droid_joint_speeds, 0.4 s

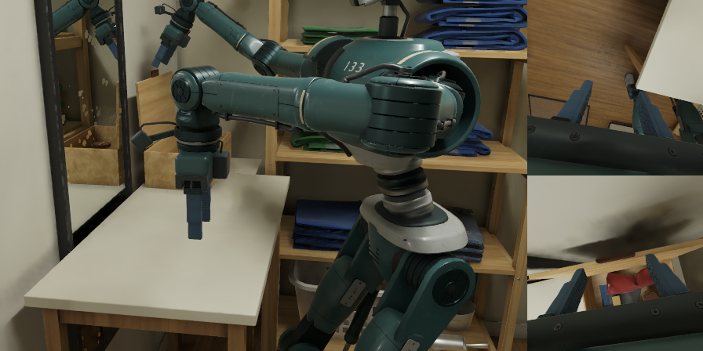R joints 83 75 -38 53 62 -94 -10, 448 -716 365, 46 -19 -87, -37 -93 0, 80. L joints 103 57 -99 107 -82 89 -147, 441 258 217, 0 -1 -100, -30 -95 1, 60. Torso joints 409. Base. Camera 527 1046 542, -22 -93 -30, -97 22 2

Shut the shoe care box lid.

[0.01, -0.03, 0.00, -0.05, -0.02, 0.03, -0.02, 0.28, 0.00, 0.00, 0.00, 0.00, 0.00, 0.00, 0.00, 0.46, 0.000, 0.000, 0.000, 0.000]
